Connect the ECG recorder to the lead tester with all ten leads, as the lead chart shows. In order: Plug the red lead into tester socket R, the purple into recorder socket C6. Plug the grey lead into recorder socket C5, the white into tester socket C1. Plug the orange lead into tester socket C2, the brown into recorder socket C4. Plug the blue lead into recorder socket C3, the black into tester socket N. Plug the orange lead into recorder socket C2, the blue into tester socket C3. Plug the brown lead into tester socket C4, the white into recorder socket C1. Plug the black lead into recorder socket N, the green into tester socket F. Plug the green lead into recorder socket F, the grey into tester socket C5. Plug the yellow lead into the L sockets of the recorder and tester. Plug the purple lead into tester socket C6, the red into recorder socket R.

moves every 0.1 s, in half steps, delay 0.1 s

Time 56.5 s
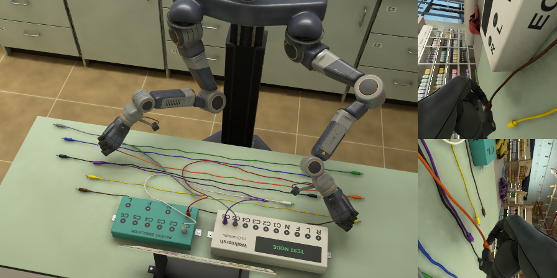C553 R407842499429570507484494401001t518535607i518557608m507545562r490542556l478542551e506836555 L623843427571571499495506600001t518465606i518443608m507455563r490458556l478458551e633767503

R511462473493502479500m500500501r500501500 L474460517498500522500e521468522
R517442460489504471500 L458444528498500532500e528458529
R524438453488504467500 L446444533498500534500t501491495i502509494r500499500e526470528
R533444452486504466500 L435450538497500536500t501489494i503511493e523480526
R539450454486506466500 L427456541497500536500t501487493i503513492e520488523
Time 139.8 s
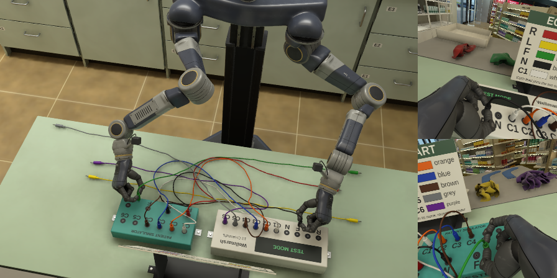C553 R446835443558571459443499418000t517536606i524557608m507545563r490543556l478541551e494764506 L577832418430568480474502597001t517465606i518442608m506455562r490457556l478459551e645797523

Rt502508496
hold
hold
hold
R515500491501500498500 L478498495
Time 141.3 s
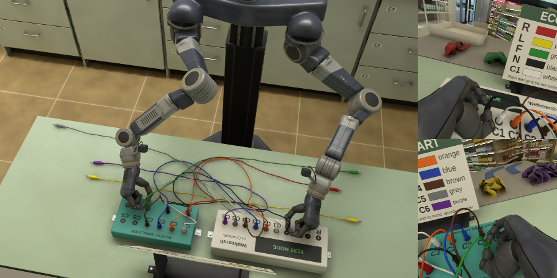C553 R454838438561569460443502418001t517535606i520557608m507545563r490543556l478542551e497765506 L568835415428567480474502597001t517465606i518442608m506455562r490457556l478459551e640798518

R498500503501500498500 L500498503
R498502503 L502500504501500498500
R499504504 L500502503
R499506504 L498502503
R499506502 L498504503
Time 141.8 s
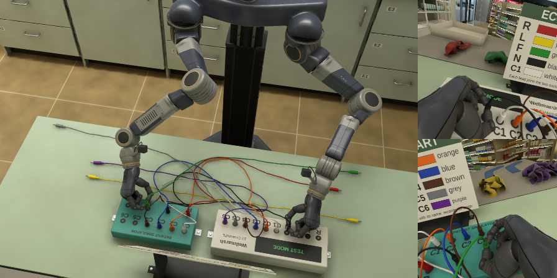C553 R454839438561568460443503418001t518535606i520557608m507545563r490543556l478542551e496765506 L568835415429567480474501597001t517465606i518442608m506455562r490457556l478459551e640798518

R499506502 L498506503
R499508502 L499508502
R499510502 L498510503
R500512503 L499512504
R500514503t502511494i500489493 L499514504t501489494i502510494
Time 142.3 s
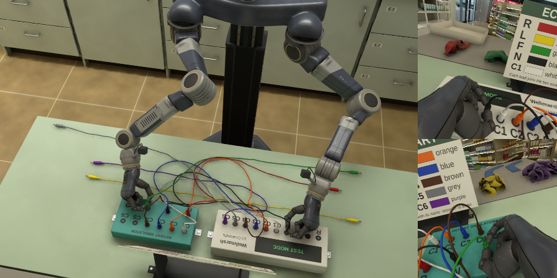C553 R454841438561568460443503418001t519535606i520557608m507545563r490543556l478542551e496767506 L568837415429567480474502597001t517465606i518442608m506455562r490457556l478459551e639799518

R500516503t502513493i501488492 L498516503t501487493i503512493
R500514503503500500500t502515491i502486491 L496516502t501485492i503514492
Rt501517490i503485491 Lt501484491i501515490
R502510504t501519489i504484490 Lt502482490i498516490
Rt501520488i503482489 Lt503481489i502518488
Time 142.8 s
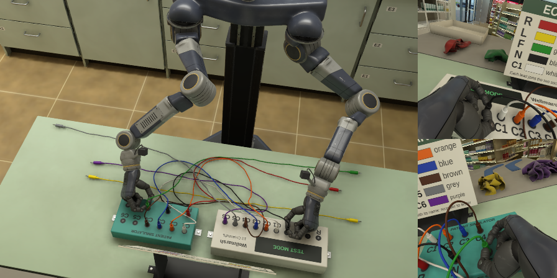C553 R454842438561568460443503418001t520535606i519557607m507545563r490543556l478542551e496768506 L568839415429567480474502597001t517464606i519442608m506455562r490457556l478459551e639801518

hold
Ri504483489 Li503518488
R500508503t501515491i503486492 Lt502485492i502514492
R500504503t500505498i501495498 L499504502t501495498i501505498
R500500503t500499500i500501500 L498500503t500501500i500499500
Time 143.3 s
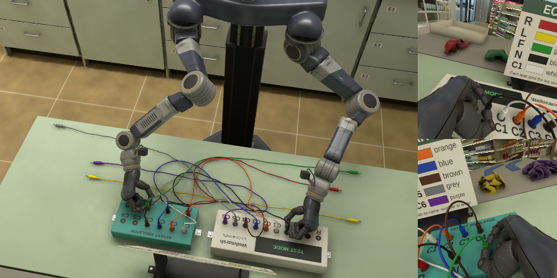C553 R454842438561568460443503418001t520535606i518557607m507545563r490543556l478542551e496768506 L568839415429567480474502597001t517465606i518442608m506455562r490457556l478459551e639801518

R500500503t500498500i500502500 Lt500502500i501498500
R500500503502500501500t500496501i499503500 L498498503500500497500t500504500i500496500
R500496503507500513500 L498496503503500487500t500503500
R500492500516500525500t500498500i500502500m500500501r500500501 L496494502506500477500t500501500m500500501r500500501l500500501
R503492500520500529500t499500499i500502500m500499505r500499502l500500503e540486511 L496492502508500471500i499499500m500501505r500502504l500500503e490460467
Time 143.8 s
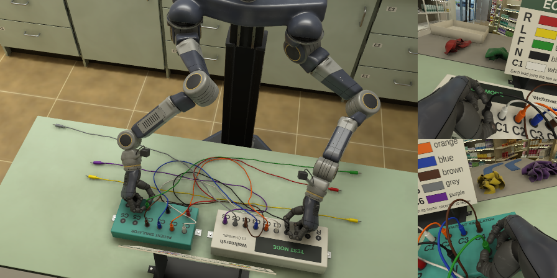C553 R454843438556574464443503418006t520531607i518560608m507545563r490543556l478542551e498768506 L568839415434572481474501597006t517468606i519438608m506455562r490457556l478459551e639800517

R502494501522500530500t498501499m500500506r500498506l500499504e539488513 L499494502508500471500m500502507r500501503l500501503e489456466
R500494500521500532500m499500506r500499504l501497506 L499494502508500471500m500502508r500502506l501502505
R501496498521500532500m499500506r500499506l501498503 L499494502509500469500m500500506r500500504l500501503
R503496500521500532500t499500500m500499505r500499505l500500502 L497494500508500468500m500499504r500500504l500500503
R503496500519500530500m500500502r500499503l500500502e529504512 L496496502508500471500m500499503r500500502l500500502
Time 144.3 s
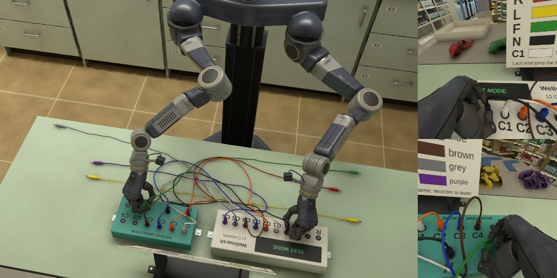C553 R453842438532593481442503419006t518532606i518562608m506544572r490541563l478540557e509766509 L569838415456589488475501597005t517467606i518438608m506457572r490459563l478460557e636789509

R500496500512500520500m500500501r500500502 L496496502508500471500r500500502e470462464
Rl501499502e506506502 L496496502507500472500m500500501
Rm500500501 L496494502504500482500r500501501l501500501
Lr500501501
hold
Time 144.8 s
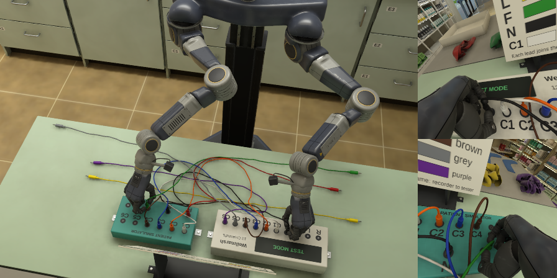C553 R453842438521597488441503419006t518532606i518562608m506543574r490540566l479539559e514766511 L569838415477597493475501597005t517468606i518438608m506456574r490460565l479460559e630780502

Ll500501501
Rt500504500i500496500 Lt500496501i500504500
R498500503t500505500i500495500 L500500500i500505500
L501500498t500496500i500505500
Rt500498500i501495500 Lt500502499i500501499
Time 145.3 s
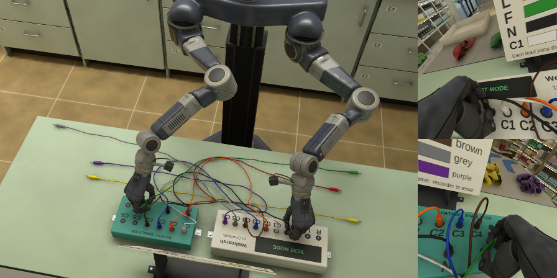C553 R453842438521597488441503419002t518535607i518559608m506543574r490540566l479539559e514766511 L569838415477597493475501597001t517465607i518441608m506456574r490460566l479461560e630780502

R496502502t500501498i501496498 Lt501495496i501507496m500500499r500500499l500499499
Rt501510494i502490494m500500498r500500498l500500498 Lt502487492i503513492m500500497r500500497l501500497
Rt502518490i503486490m500500497r500500497 L499500502t503481489i504517489l501500497
Rt502519489i503484489m500500497l501500497 Lm500500497r500500497l501500497
Rt502516491i503486491m500500497r500500497 Lt503481489i502518489m500500497r500500497l501500497
